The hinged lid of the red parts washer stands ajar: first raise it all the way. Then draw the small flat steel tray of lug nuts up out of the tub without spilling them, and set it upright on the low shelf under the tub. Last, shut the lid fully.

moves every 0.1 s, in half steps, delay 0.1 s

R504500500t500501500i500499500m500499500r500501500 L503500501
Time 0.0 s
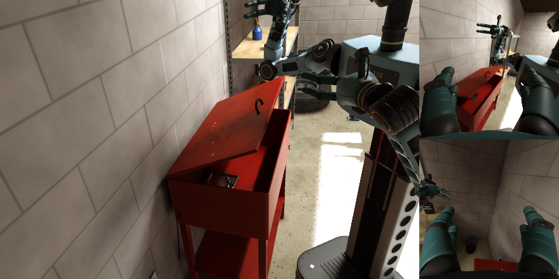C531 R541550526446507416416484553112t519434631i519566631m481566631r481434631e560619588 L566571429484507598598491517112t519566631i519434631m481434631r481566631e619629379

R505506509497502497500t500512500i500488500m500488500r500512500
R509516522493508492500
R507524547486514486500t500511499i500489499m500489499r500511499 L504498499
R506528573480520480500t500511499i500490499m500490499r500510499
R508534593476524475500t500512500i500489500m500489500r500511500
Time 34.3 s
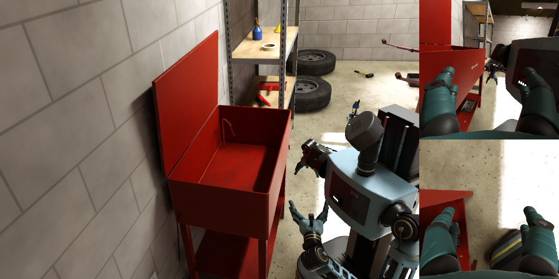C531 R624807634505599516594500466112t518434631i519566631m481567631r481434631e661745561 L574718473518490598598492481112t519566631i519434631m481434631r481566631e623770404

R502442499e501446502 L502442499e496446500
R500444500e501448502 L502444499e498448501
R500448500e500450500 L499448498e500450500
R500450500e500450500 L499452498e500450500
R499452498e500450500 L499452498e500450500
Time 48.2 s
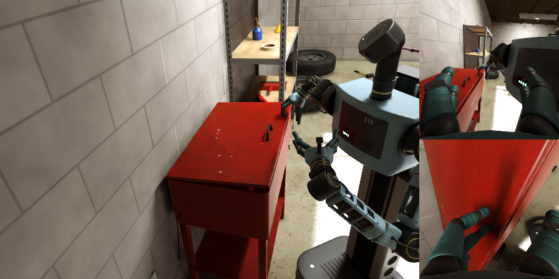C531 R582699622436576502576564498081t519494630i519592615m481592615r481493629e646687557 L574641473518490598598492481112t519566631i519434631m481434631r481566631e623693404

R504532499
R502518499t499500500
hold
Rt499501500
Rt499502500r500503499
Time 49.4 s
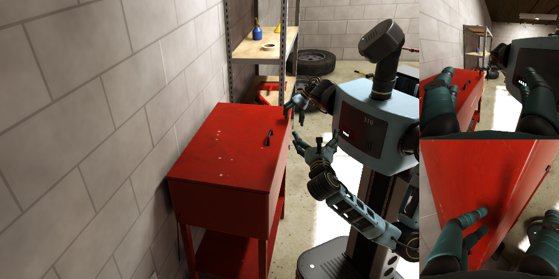C531 R588698621436577502577564498087t518486630i519590617m481589617r481487630e647687555 L574641473518489598598492481112t519566631i519434631m481434631r481566631e623693404

R576446490t500455501i500482511m500483511r500454501e529474493
R572454492t500473499i500487507m500487507r500470499e528476494
R562462494t500488498i500492504m500492504
R549470494t500496499i500495502m500495502
R535478495m500497501r500498499
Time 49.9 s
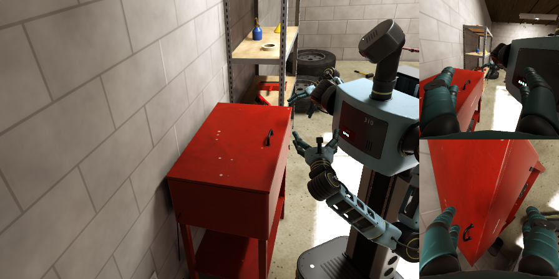C531 R603687620436577502577564498112t518435631i519569630m481569630r481435632e653682553 L574641473518489598598492481112t519566631i519434631m481434631r481566631e623693404

R520488497i500498501m500498501
hold
hold
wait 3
R498500501
R497502499
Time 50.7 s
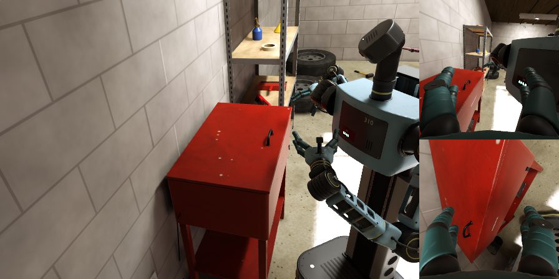C531 R606685619436577502577564498112t518434631i519567631m481566631r481434631e655680553 L574641473518489598598492481112t519566631i519434631m481434631r481566631e623693404

hold
hold
R500498500
hold
hold
hold
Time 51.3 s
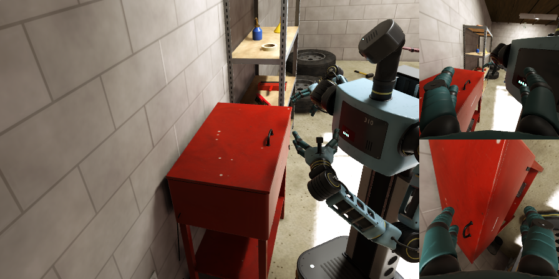C531 R606685619436577502577564498112t518434631i519567631m481566631r481434631e655680553 L574641473518489598598492481112t519566631i519434631m481434631r481566631e623693404

hold
hold
hold
hold
hold
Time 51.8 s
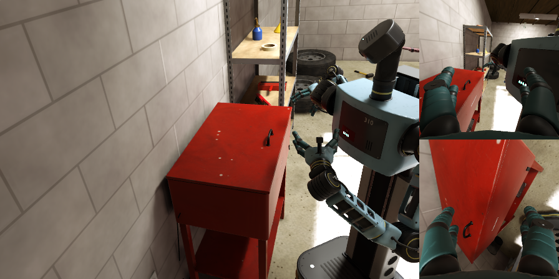C531 R606685619436577502577564498112t518434631i519567631m481566631r481434631e655680553 L574641473518489598598492481112t519566631i519434631m481434631r481566631e623693404

hold
hold
hold
hold
hold
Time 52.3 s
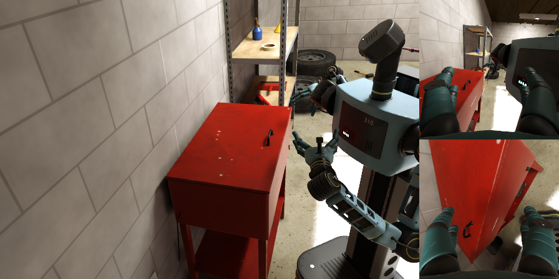C531 R606685619436577502577564498112t518434631i519567631m481566631r481434631e655680553 L574641473518489598598492481112t519566631i519434631m481434631r481566631e623693404

done
